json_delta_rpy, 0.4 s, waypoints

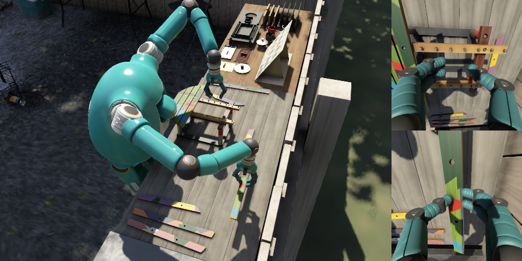R 531 -234 837, -3 1 -100, 98 -20 -3, 15, tips 0 -16 144, 12 16 145, -12 16 145. L 364 249 948, 5 -2 -100, 97 -25 6, 38, tips 0 29 145, 12 -27 146, -12 -27 146. Base. Camera 456 -1273 2134, -10 72 -69, 99 11 -2

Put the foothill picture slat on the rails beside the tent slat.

{"right": {"position": {"x": -45.4, "y": 76.1, "z": 65.4}, "rotation": {"roll": 0.3, "pitch": 0.4, "yaw": 3.3}, "grip": 0.00, "thumb": {"thumb_x": 0.0, "thumb_y": 28.6, "thumb_z": -16.4}, "index": {"index_x": 0.0, "index_y": -20.3, "index_z": -8.4}, "middle": {"middle_x": 0.0, "middle_y": -19.7, "middle_z": -8.3}}, "left": {"position": {"x": 11.6, "y": 20.3, "z": 0.2}, "rotation": {"roll": 0.5, "pitch": 0.8, "yaw": 39.1}, "thumb": {"thumb_x": 0.0, "thumb_y": -0.5, "thumb_z": -0.2}, "index": {"index_x": 0.0, "index_y": 0.1, "index_z": -0.1}, "middle": {"middle_x": 0.0, "middle_y": 0.1, "middle_z": -0.1}}}
